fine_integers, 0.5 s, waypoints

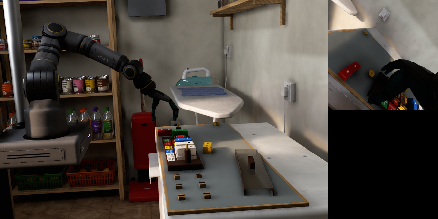R 451 189 99, 0 0 -100, 100 -3 0, 68, tips 13 -1 105, 20 80 105, 5 80 105. Base. Camera 387 -1245 399, 5 98 -18, 100 -5 -4
45146,18932,9889,22495,21883,-36,6821,1258,-100,10463,2037,7953,10537,542,8010,10540,0,0,0

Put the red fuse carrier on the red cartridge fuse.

45930,26505,7126,22795,21638,51,6863,1260,-91,10463,2036,7959,10534,537,8044,10536,-3,-4,1
